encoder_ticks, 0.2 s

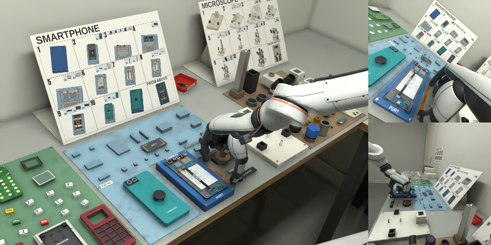R joints -43 -11 134 -41 30 42, 422 296 28, 0 0 -100, 94 34 0, 54, tips 21 15 176, 22 118 178, 9 62 105, -14 57 94, -30 55 85. Torso joints 292. Base. Camera -299 764 740, 74 -36 -57, -36 -93 11
1556,1924,3578,1583,2385,2530,54,21,15,176,22,118,178,9,62,105,-14,57,94,-30,55,85,292,0,0,2048

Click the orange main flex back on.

1553,1925,3577,1573,2386,2540,54,22,15,176,22,118,178,9,62,105,-14,57,93,-30,55,85,292,0,0,2048
